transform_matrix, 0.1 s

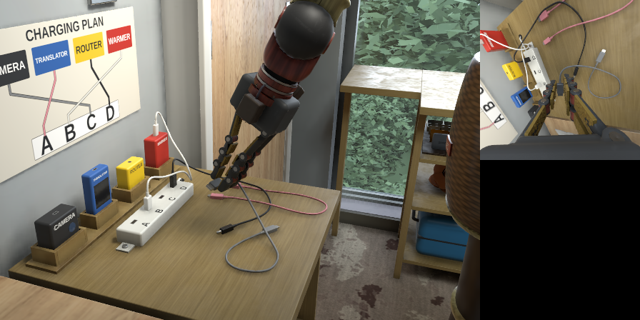R 598 314 110, 44 -5 -89, -84 33 -43, 15. Base. Camera 378 1036 457, 24 -89 -39, -96 -26 1
matrix: -0.317 -0.838 0.444 0.598 -0.942 0.331 -0.048 0.314 -0.106 -0.434 -0.895 0.110; gripper: 0.015
base: 0.000 0.000 0.000

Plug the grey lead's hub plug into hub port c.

matrix: 0.011 -0.842 0.539 0.616 -0.999 -0.037 -0.037 0.308 0.051 -0.538 -0.842 0.111; gripper: 0.000
